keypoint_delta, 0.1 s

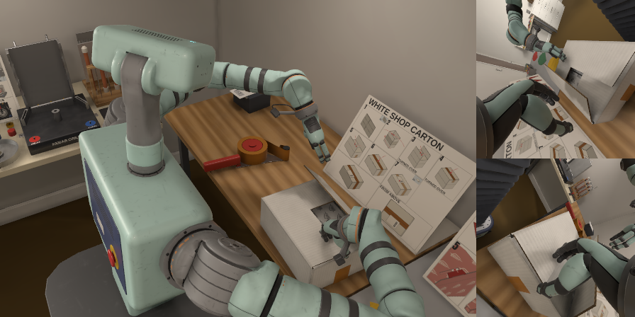R 246 867 704, 25 96 9, -53 5 85, 54, tips 13 5 104, 18 73 105, 3 73 105. L 226 769 957, 30 94 15, -33 -5 94, 46, tips 13 -10 105, 17 -68 105, 4 -69 105. Base. Camera 997, 0 64 77, 100 0 0

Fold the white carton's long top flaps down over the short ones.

R501502500502500495497502503t500500500i502501500m500500500 L526507472485503499488504491t500500500i500500500m500500500 B500500500
